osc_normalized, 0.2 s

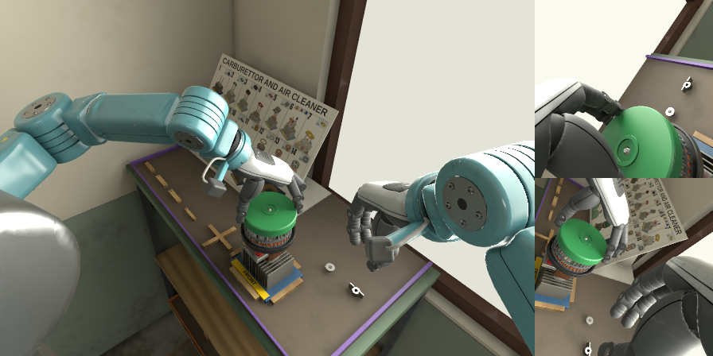R 478 -239 265, 0 0 -100, 75 66 0, 27, tips 15 26 124, 24 68 125, 6 68 125. L 530 -57 190, 1 1 -100, -78 63 0, 91, tips 15 5 124, 24 -102 125, 6 -102 126. Base. Camera 160 -263 620, 67 38 -64, 52 -85 4

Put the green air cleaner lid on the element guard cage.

[0.000, 0.000, 0.000, 0.000, 0.000, 0.000, 0.44, 0.000, 0.000, 0.000, 0.000, 0.000, 0.000, 0.000, 0.000, 0.000, 0.000, 0.000, -0.016, 0.000, 0.000, 0.000, -0.60, 0.000, 0.000, 0.000, 0.000, 0.000, 0.000, 0.000, 0.000, 0.000, 0.000, 0.000, 0.000]
